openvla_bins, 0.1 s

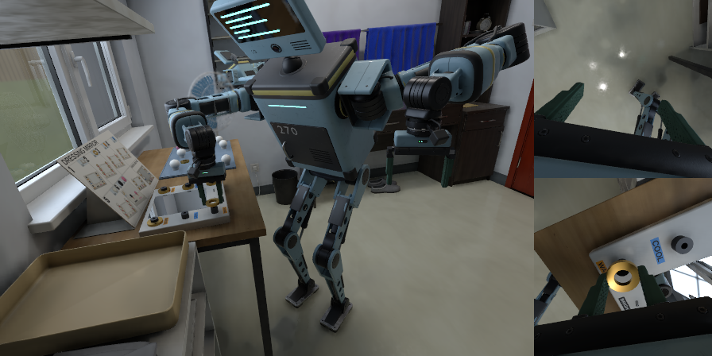R -178 72 904, 10 92 39, -99 11 0, 44. L 368 6 683, 10 92 39, -94 -4 34, 110. Base. Camera 474, -9 -92 -39

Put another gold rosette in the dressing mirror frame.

128 128 128 128 128 128 87 128 128 128 128 128 128 255 128 128 128
